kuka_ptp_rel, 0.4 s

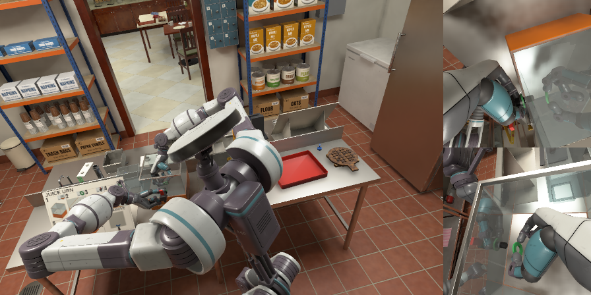R joints 119 47 -119 96 132 -57 13, 604 -128 153, -76 24 -60, 62 56 -56, 14, tips 25 33 134, 26 80 135, 9 55 83. L joints 107 39 -110 100 141 -52 92, 562 -64 150, -51 -86 -1, 3 -3 100, 9, tips 22 -37 153, 24 -77 154, 9 -56 79. Torso joints 486. Base. Camera -381 458 1191, 53 -59 -61, -79 -60 -11

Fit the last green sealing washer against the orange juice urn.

R: PTP_REL {A1 -0.09, A2 -0.02, A3 0.04, A4 -0.17, A5 0.08, A6 -0.08, A7 -0.14}
R: GRIP(0.0)
L: PTP_REL {A1 -0.18, A2 -0.65, A3 0.26, A4 -0.70, A5 0.05, A6 -0.14, A7 0.14}
L: GRIP(0.0)
